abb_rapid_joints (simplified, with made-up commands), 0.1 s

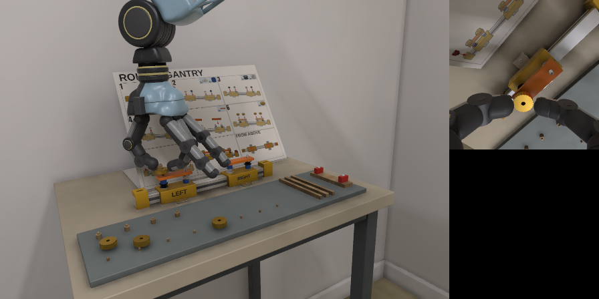R joints 40 70 38 60 -41 62 -173, 862 -341 71, 0 1 -100, -98 18 1, 22, tips 0 -24 158, 30 124 157, 0 22 160, -30 122 159. Torso joints 620. Camera 618 261 272, 18 -95 -26, -98 -17 -5
MoveAbsJ [40.5,70.3,38.2,60.0,-40.9,62.1,-173.1], v10, fine, tool0;
g_MoveTo 22.4;
Set_thumb [0.0,-24.1,158.5];
Set_index [30.3,124.3,156.9];
Set_middle [0.0,21.6,160.3];
Set_ring [-30.3,122.3,159.2];
Set_torso [620.4];

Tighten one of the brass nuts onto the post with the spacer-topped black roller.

MoveAbsJ [40.5,70.3,38.2,60.0,-40.8,62.0,-172.8], v10, fine, tool0;
Set_thumb [0.0,-24.7,158.6];
Set_index [30.3,124.1,157.0];
Set_middle [0.0,20.9,160.2];
Set_ring [-30.3,125.3,156.2];
